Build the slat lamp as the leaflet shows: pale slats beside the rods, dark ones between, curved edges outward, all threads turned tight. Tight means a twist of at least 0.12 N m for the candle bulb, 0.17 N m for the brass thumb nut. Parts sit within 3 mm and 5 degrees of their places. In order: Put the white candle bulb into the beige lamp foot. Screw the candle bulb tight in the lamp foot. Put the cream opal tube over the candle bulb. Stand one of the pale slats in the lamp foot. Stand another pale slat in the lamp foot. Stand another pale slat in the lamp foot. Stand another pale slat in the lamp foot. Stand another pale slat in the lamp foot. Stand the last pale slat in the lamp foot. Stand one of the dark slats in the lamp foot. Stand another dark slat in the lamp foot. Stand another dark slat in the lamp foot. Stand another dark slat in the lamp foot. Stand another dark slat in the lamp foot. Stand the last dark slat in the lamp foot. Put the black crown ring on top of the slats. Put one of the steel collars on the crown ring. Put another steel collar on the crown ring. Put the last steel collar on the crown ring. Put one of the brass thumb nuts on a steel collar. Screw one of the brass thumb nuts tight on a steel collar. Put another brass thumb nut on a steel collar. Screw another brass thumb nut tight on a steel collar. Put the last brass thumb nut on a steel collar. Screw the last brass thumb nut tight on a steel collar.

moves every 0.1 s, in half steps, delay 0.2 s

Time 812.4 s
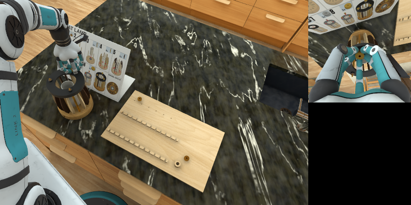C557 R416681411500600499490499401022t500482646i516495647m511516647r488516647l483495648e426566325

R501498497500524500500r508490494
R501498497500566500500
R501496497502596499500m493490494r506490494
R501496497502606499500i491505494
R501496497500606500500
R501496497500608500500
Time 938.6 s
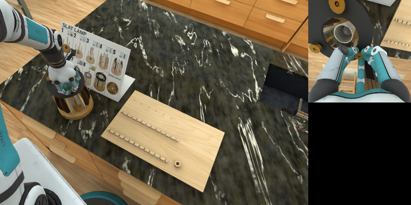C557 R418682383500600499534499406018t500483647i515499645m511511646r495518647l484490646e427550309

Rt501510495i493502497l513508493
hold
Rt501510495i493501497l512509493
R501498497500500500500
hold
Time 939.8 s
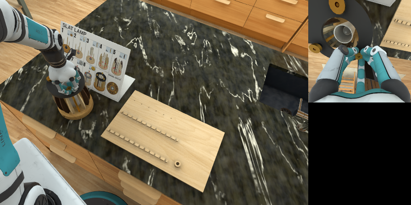C557 R418682384500600499535499406018t500483647i514497645m510511646r495518647l482492647e427550309

Rt500502499i499500500m496499499r500494498l504503498
Rt500499500i501500500m500501500r499500500l500499500
Rm500501500r499500500l499500500
Rt500499500i501500500r498500500l499500500
Rt500499500i501499500m500501500r498500500l499500500
Rt500497500i503499500m501503500r497502500l497500500
Rt500495499i505497500m503506499r494503499l495500499
Ri505497501r493501499l496501499
Rt500498500m501504500r495499499l498501500
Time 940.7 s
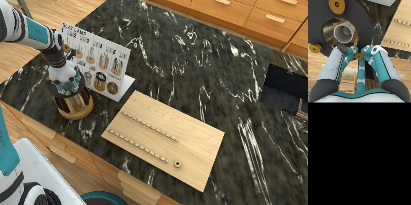C557 R418682384500600499534499406026t500479647i518496645m513514647r492521647l479491647e427550309

Ri502498501r497497500l501501500
Rl501501500
hold
hold
R497464495502502499500t500497500i504499501m502503500r498502500l497500500
R497430495t500493500i507497501m504506500r496505500l494498500
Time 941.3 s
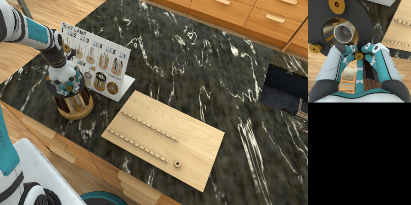C557 R418682384500600499534499406030t500477647i521493646m514518647r487519647l478492647e427550309

R497404495t500490500i510497501m506508500r494508500l491497500
R500398496t500489500i511496500m507509500r493509500l489497500
R501408497t500489500i512496500m507510500r493510500l488496500
R501428497t500489500i512496500m507510500r492510500l488496500
R501460497498500501500t500489500i512496500m507510500r492510500l488496500
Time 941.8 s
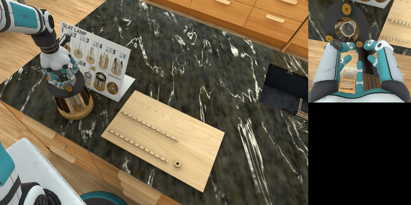C557 R418661383501600500534500406051t500466647i531490647m520527646r481527647l468490647e428544299

R499486498t500491500m505508500
hold
R501498497r499502500
hold
hold
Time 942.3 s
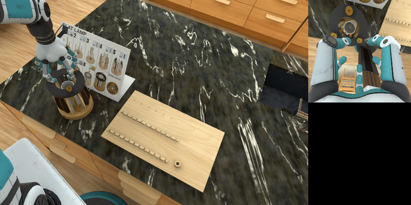C557 R418655383500600499534499406080t500452647i545485647m528539647r472538647l455485647e429542295

R500492469500494500500
R499486440500486500500
R500480415500478500500
R502476405500470500500
R501476403500468500500
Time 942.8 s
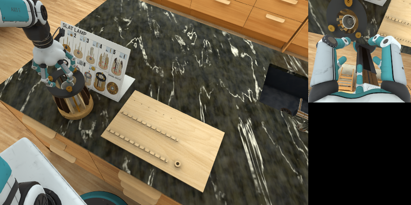C557 R417652373500600500542499409080t500452647i545485647m528539647r472538647l455485647e430538285

R501478408500470500500
R501482421498476501500
R501486439498484501500
R501492466
hold
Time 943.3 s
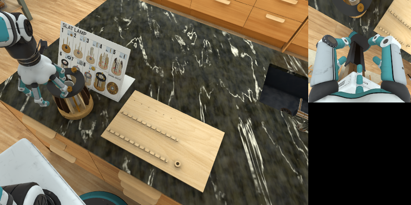C557 R417647351500600500563500422080t500452647i545485647m528539647r472538647l455485647e432533264

hold
R502500499
hold
hold
hold
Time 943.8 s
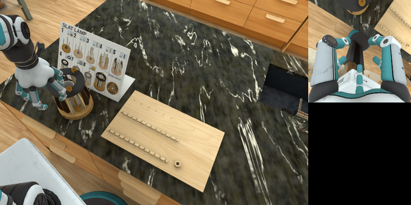C557 R417647350500600500563500423080t500452647i545485647m528539647r472538647l455485647e432533263

hold
hold
hold
hold
hold
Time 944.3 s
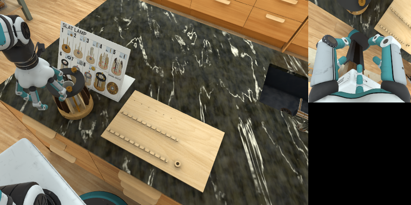C557 R417647350500600500563500422080t500452647i545485647m528539647r472538647l455485647e432533263

hold
